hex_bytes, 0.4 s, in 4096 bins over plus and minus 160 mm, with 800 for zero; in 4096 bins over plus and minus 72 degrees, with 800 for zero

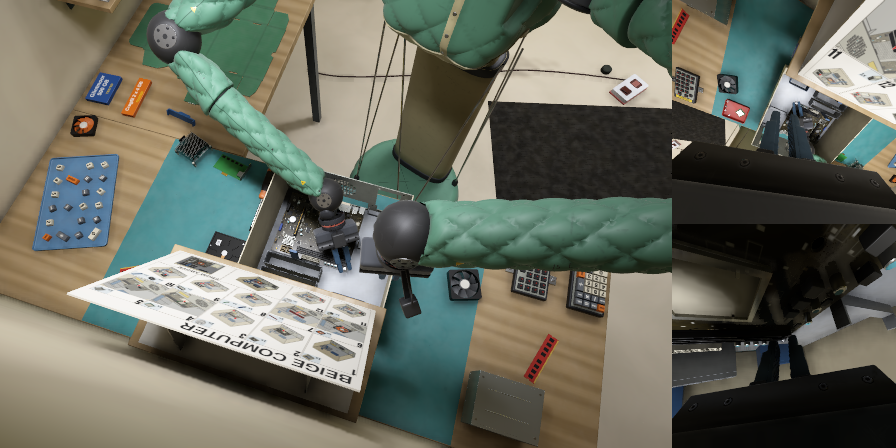R 11 1110 306, 22 67 -71, 95 0 30, 14. L 88 734 190, 0 100 0, -100 0 9, 13. Base. Camera 1138, -1 93 36, 100 1 0

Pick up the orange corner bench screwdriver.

7237985238128638D3DFD806801804800800800E22800800800
